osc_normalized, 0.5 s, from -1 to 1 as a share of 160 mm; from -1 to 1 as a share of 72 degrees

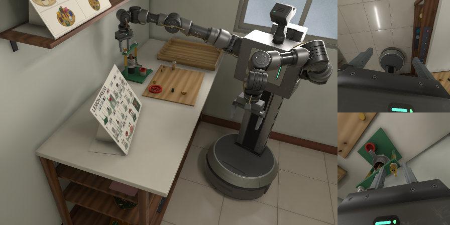R 441 -814 223, 0 0 -100, 99 -12 0, 46. L 607 102 234, 0 0 -100, 0 -100 0, 110. Base. Camera 1576 373 1001, -64 -46 -62, -61 79 5

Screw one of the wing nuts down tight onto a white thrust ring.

[-0.002, 0.001, 0.001, 0.001, 0.000, -0.505, 1.00, 0.000, 0.000, 0.000, 0.000, 0.000, 0.000, -1.00, 0.000, 0.000, 0.000]
